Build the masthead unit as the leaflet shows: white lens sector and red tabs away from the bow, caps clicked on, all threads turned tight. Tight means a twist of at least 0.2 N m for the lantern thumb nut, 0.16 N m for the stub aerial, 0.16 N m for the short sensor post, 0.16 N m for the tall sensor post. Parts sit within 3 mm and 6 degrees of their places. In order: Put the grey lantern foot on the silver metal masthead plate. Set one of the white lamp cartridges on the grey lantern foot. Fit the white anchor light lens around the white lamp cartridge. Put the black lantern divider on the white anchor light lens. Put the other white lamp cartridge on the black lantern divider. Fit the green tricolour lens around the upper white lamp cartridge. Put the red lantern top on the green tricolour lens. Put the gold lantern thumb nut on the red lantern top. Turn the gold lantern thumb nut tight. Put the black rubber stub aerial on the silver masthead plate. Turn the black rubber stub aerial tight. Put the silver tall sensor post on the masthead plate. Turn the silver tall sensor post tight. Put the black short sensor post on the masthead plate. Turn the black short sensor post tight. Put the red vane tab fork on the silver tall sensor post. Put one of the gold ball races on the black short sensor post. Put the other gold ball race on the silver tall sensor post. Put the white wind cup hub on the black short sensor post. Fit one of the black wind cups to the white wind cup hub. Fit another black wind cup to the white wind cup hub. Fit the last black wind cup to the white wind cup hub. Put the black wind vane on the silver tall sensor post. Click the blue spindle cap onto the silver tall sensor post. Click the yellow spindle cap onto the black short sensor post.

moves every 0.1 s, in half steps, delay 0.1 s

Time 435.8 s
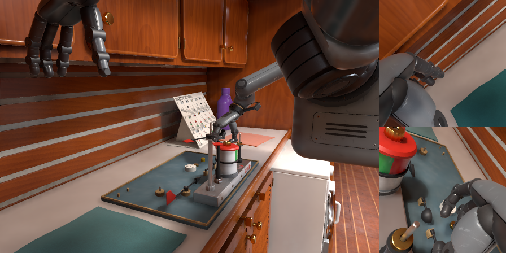C511 R533572511500599490405496468021t517521608i526572609m506544575r487540566e628476502 L456498360499600500586501450096t517513622i529394623m506393625r482393621e538454282

R405560548487548493500
R411556545489546495500
R426550538489540498500e430538514
R446542529492532500500e445528509
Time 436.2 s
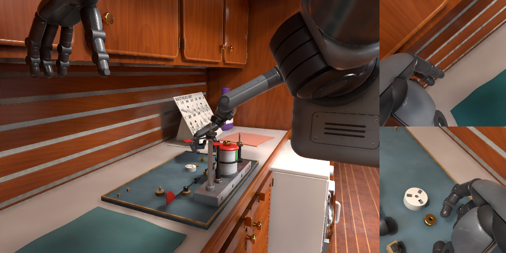C511 R514584521500598478400500501021t517521608i526572609m506544575r487540566e612490509 L455498361499600500586501450096t517513622i529394623m506393625r482393621e538454282

R471524517497520500500
R492510506
hold
R503500500
